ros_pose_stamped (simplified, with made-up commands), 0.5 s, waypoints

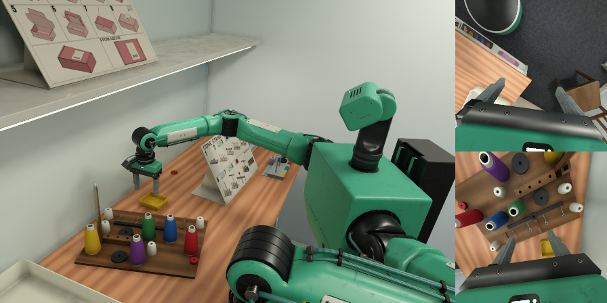R 702 -291 189, 0 0 -100, 92 -40 0, 71. L 433 489 385, 0 0 -100, 0 100 0, 110. Base. Camera 516 779 881, -9 -90 -43, -99 6 8
right_pose: {position: {x: 0.7016, y: -0.2907, z: 0.1895}, orientation: {x: -0.835, y: -0.550, z: 0.001, w: 0.001}}
right_gripper: {position: 0.0707}
left_pose: {position: {x: 0.4330, y: 0.4887, z: 0.3849}, orientation: {x: 0.000, y: -1.000, z: 0.000, w: 0.001}}
left_gripper: {position: 0.1100}
base: {forward: 0.0000, left: 0.0000, turn_left: 0.000}

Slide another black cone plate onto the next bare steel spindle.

right_pose: {position: {x: 0.7672, y: -0.2571, z: 0.1250}, orientation: {x: -0.820, y: -0.573, z: -0.001, w: -0.003}}
left_pose: {position: {x: 0.4331, y: 0.4890, z: 0.3847}, orientation: {x: 0.000, y: -1.000, z: 0.000, w: 0.001}}
base: {forward: 0.0000, left: -0.0001, turn_left: 0.000}
